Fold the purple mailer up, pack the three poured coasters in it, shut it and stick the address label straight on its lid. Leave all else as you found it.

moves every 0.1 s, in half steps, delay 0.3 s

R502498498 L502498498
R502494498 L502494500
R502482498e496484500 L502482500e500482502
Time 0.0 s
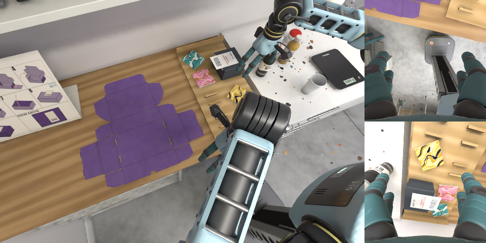C567 R572634365500600500416500445112t519434631i519566631m481566631r481434631e644590342 L532618277500600500584500555112t519566631i519434631m481434631r481566631e506578207

R504464500e498466500 L504464500e500464502
R504446500e498450498 L504446498e500448502
R504436498e496444498 L504436498e500444504
R504434498e496444498 L504434498e500442504
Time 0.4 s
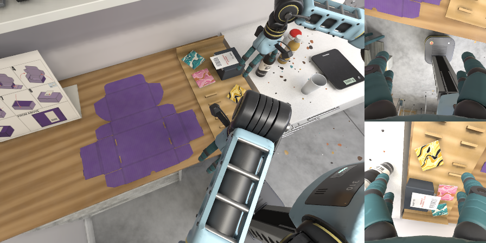C567 R572632365500600500416500445112t519434631i519566631m481566631r481434631e644589342 L532617278500600500584500555112t519566631i519434631m481434631r481566631e507577207

R502438498e496444498 L502438498e500442504
R502444500e496446498 L502444500e500442502
R502450500e498448500 L502450500e500446502
R504462498e500456502 L502462500e498452502
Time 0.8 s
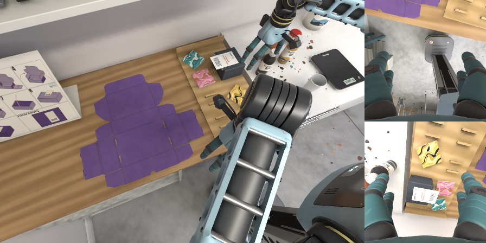C567 R572621365500600500416500445112t519434631i519566631m481566631r481434631e644580342 L532606277500600500584500555112t519566631i519434631m481434631r481566631e507568207

R504478498 L504478498
hold
hold
hold
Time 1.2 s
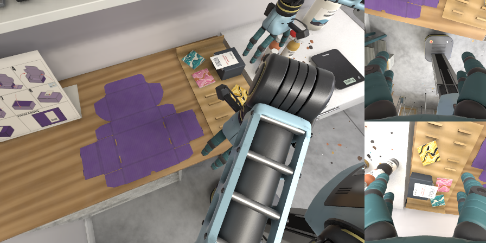C567 R572614365500600500416500445112t519434631i519566631m481566631r481434631e644571342 L532598278500600500584500555112t519566631i519434631m481434631r481566631e507559207

hold
L504500500500500498500
L510502503500500496500
L517508506501498490500
L525514509500496484500
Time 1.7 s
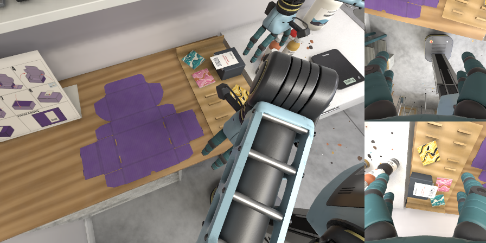C567 R572613365500600500416500445112t519434631i519566631m481566631r481434631e644570342 L532598278500600500584500555112t519566631i519434631m481434631r481566631e506558207

L532518512499494476500e488520516
L540522517498494470500e484526520
L549524520500490464500e482532522
L555526524499488456500e482534520
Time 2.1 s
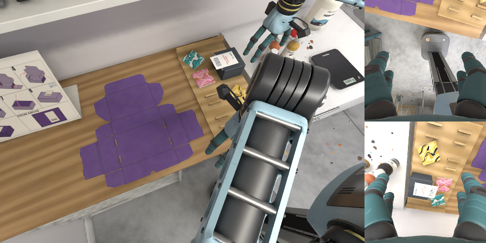C567 R572613365500600500416500445112t519434631i519566631m481566631r481434631e644570342 L535600279507600500583494556112t519566631i519434631m481434631r481566631e506558208

L561524525496484450500e482538520
L566522528493480444500e481546522
L570518534493474438500e481552522
L571512538490468433500e480560520
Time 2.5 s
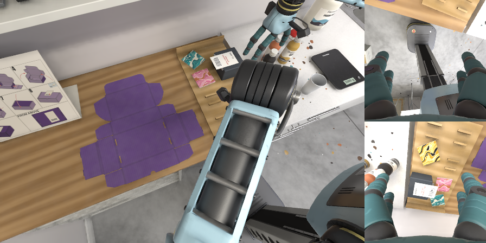C567 R572613365500600500416500445112t519434631i519566631m481566631r481434631e644570342 L543604283528596500577478560112t519566631i519434631m481434631r481566631e503563211

L567508540485464427500e482564516
L560502547481458424500e484570514
L549498555474452420500e485576510
L536496562470446417500e489578507
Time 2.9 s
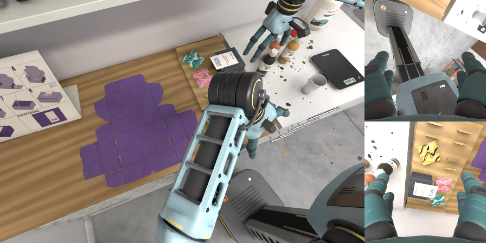C567 R572613365500600500416500445112t519434631i519566631m481566631r481434631e644570342 L555607289560580502555457572112t519566631i519434631m481434631r481566631e500571215

L518498568464440414500e490586497
L497504575457434412500e495586489
L473516582449430411500e500590486
L448534585441426412500e505590477
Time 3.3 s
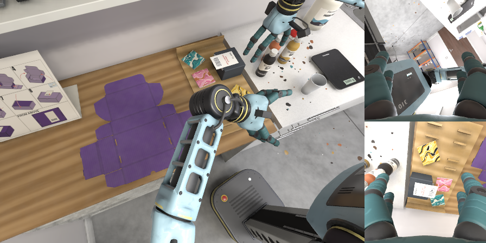C567 R572613365500600500416500445112t519434631i519566631m481566631r481434631e644570342 L564606299587547514511453588112t519566631i519434631m481434631r481566631e498582217

L423558584435422411500e508584469
L402588576427418412500e513580460
L381620568423414414500e519580453
L365636566425404428500e521570455
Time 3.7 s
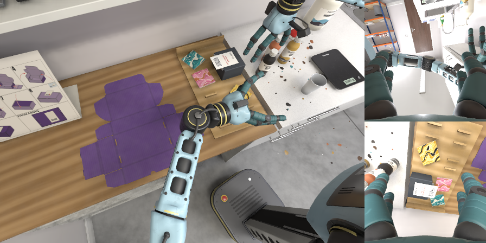C567 R572613365500600500416500445112t519434631i519566631m481566631r481434631e644570342 L558608314590508543458489590112t519566631i519434631m481434631r481566631e497597215

L359616569441396459500e518552466
L363568569459394491500e514538482
L370514560471398511500e510526497
R504500500 L384480540476404515500
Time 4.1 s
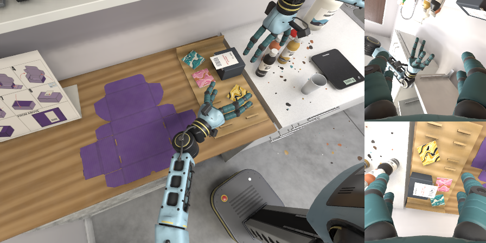C567 R572613365500600500416500445112t519434631i519566631m481566631r481434631e644570342 L537627327558498581429548552112t519566631i519434631m481434631r481566631e500610208

L405464515475410507500e506520513
L432466490470418498500e506524519
L462476464461428491500e507526525
L483494438451436482500e509526527
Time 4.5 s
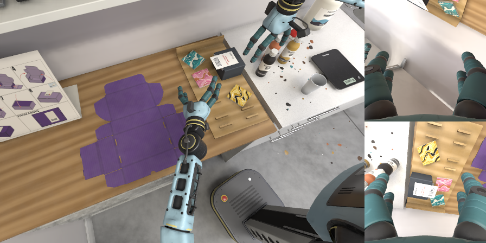C567 R572613365500600500416500445112t519434631i519566631m481566631r481434631e644570342 L514631336506515599414550497112t519566631i519434631m481434631r481566631e502614206

L494512414448436454500e511530523
L493528406465426407500e516534512
L486538419491414370500
L481538440511404354500
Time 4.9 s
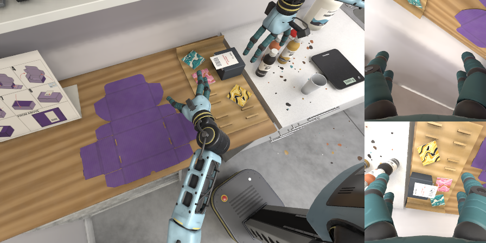C567 R572613365500600500416500445112t519434631i519566631m481566631r481434631e644570342 L506628330468538587428551452112t519566631i519434631m481434631r481566631e503618209

L474534455521400355500e520534485
L475528459524398358500e520530480
L475522461520398367500e519526476
L477516458517402373500e519524476
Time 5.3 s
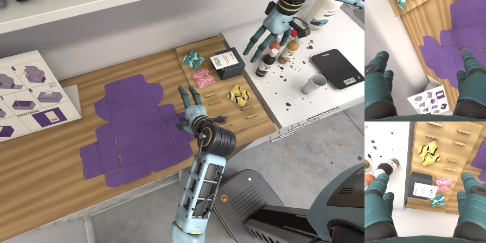C567 R572613365500600500416500445112t519434631i519566631m481566631r481434631e644570342 L504635317470566569506574433112t519566631i519434631m481434631r481566631e505623208

L479512460514406380500e519522476
L479510460511410386500e519520476
L481506460506414395500e518518478
L481504460504420401500e518516478
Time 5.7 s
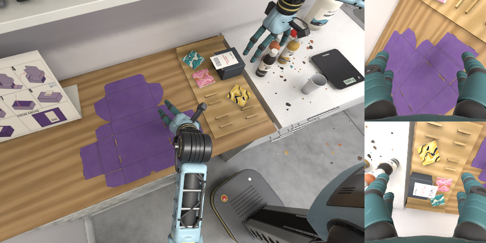C567 R572613365500600500416500445112t519434631i519566631m481566631r481434631e644570342 L500639310487574566586541471112t519566631i519434631m481434631r481566631e509628204

L483500462501424407500e516512478
L484498464500432415500e514510478
L486496465499438422500e512508480
L486494467500446430500e512508482
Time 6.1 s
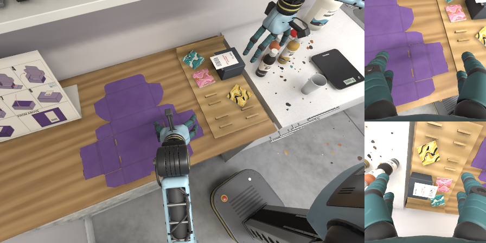C567 R572613365500600500416500445112t519434631i519566631m481566631r481434631e644570342 L497640303501574567596481520112t519566631i519434631m481434631r481566631e512631199

L489492471499452438500e510506485
L489494475498458446500e509504487
L491494477499466454500e507502489
L494494481500472464500e505502491
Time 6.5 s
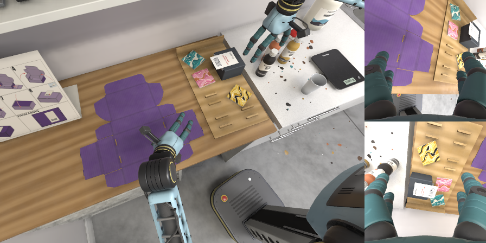C567 R572613365500600500416500445112t519434631i519566631m481566631r481434631e644570342 L494640298510571570565442549112t519566631i519434631m481434631r481566631e515633195

L496494484499480472500e503502494
L497496490498486482500e502500498
L499498494499492490500e500498500
L502498498
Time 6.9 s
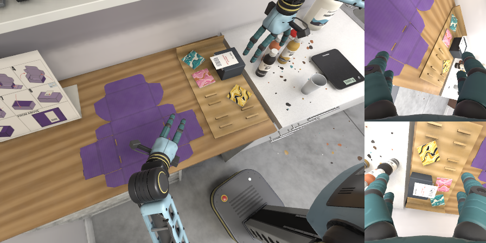C567 R572613365500600500416500445112t519434631i519566631m481566631r481434631e644570342 L492639294514568572536428560112t519566631i519434631m481434631r481566631e517634193

hold
hold
hold
hold
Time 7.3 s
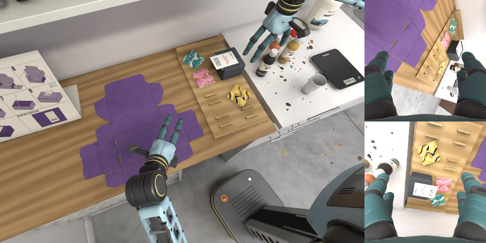C567 R572613365500600500416500445112t519434631i519566631m481566631r481434631e644570342 L492638293515567573529427562112t519566631i519434631m481434631r481566631e517634192

hold
L506496497
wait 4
B500504498
B500511496
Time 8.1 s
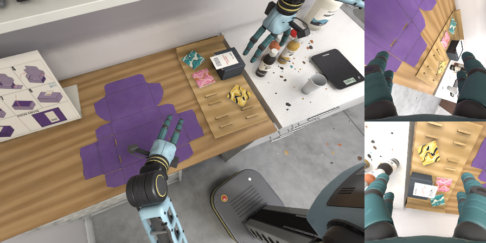C567 R572613365500600500416500445112t519434631i519566631m481566631r481434631e644570342 L492638293515567573529427562112t519566631i519434631m481434631r481566631e517634192

B499519492
B499527489
B499534486
B500541483
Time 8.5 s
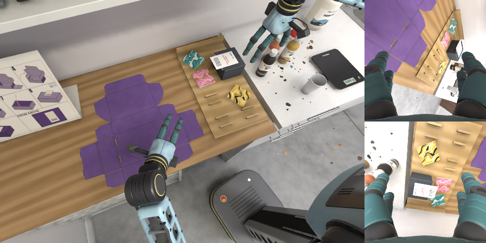C567 R571613365500600500416500446112t519434631i519566631m481566631r481434631e643570341 L491638293515567572530427561112t519566631i519434631m481434631r481566631e515634192

B500547480
B499553478
B499557476
B500559475
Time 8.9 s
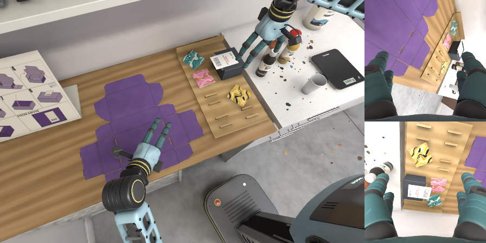C567 R564613358500600500413500450112t519434631i519566631m481566631r481434631e636570332 L481638290519567572532427560112t519566631i519434631m481434631r481566631e502634188

B500561475
L502500500 B499562474
B499562474
B499561475
